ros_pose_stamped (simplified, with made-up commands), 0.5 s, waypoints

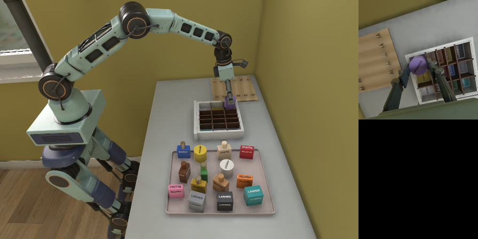R 683 200 919, 17 0 -99, 0 -100 0, 50. Base. Camera 548 -723 1589, -10 75 -65, 99 4 -10
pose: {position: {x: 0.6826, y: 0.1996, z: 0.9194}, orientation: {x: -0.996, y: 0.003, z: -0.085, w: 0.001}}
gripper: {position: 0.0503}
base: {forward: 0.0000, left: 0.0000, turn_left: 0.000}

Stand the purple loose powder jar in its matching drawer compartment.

pose: {position: {x: 0.6823, y: 0.1999, z: 0.8968}, orientation: {x: -0.996, y: -0.002, z: -0.086, w: -0.001}}
gripper: {position: 0.0484}
